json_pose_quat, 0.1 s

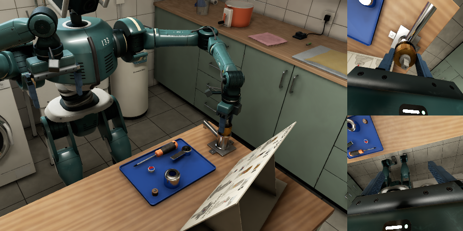R 351 -207 366, 0 0 -100, 0 -100 0, 110. L 498 362 110, 1 0 -100, -28 96 -1, 51. Base. Camera 1101 -419 821, -63 53 -57, 62 78 5
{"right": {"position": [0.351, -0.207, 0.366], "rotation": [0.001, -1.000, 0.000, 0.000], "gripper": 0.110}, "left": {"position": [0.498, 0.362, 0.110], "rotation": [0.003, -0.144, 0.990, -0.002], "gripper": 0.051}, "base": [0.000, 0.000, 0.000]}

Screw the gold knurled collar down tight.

{"left": {"position": [0.499, 0.361, 0.110], "rotation": [0.004, -0.131, 0.991, -0.006], "gripper": 0.066}}
